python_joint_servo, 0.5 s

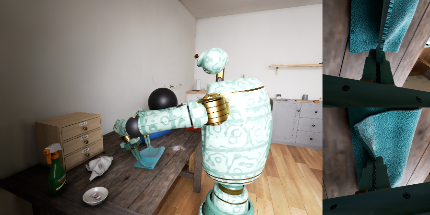R joints 74 8 -68 57 119 -123 156, 527 -59 56, -33 11 -94, -88 -39 27, 3. L joints 84 19 -94 62 141 -110 -5, 497 116 53, -46 -12 -88, -88 -10 47, 3. Torso joints 278. Base. Camera -23 922 539, 42 -89 -19, -91 -42 0
right.servo_j([1.288, 0.146, -1.183, 0.988, 2.084, -2.151, 2.715])
right.gripper.move(0.003)
left.servo_j([1.474, 0.334, -1.635, 1.089, 2.455, -1.928, -0.080])
left.gripper.move(0.003)
torso.move(0.278)
base.move(0.000, 0.000, 0.000)

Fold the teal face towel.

right.servo_j([1.302, 0.020, -1.166, 0.680, 2.006, -2.078, 2.622])
right.gripper.move(0.004)
left.servo_j([1.419, 0.202, -1.624, 0.765, 2.518, -2.027, -0.200])
left.gripper.move(0.004)
